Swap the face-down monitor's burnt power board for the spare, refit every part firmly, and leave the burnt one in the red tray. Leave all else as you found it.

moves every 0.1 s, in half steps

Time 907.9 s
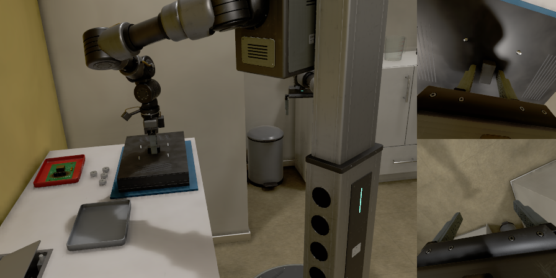C522 R595658704500600500401500511110e606609628 L442644591500600500490500599044e422545542

L483454498500484500500
L448458494500456500500
L413474491499434498500
L391488488499422498500
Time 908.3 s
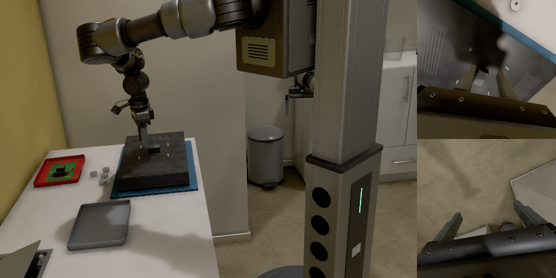C522 R595658704500600500401500511110e606609628 L431637590500600500460500592044e420541538

L384496489500420500500
L386500488498420501500
L387506490500420500500
L392520490500422500500
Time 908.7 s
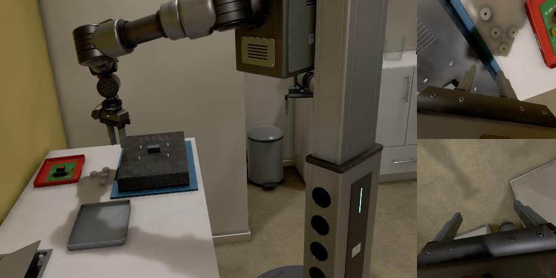C522 R595658704500600500401500511110e606609628 L409637587501600500418501558044e419541534

L406540490499422503500
L436562494499422503500
L467572499499422503500
L488568500501422502500
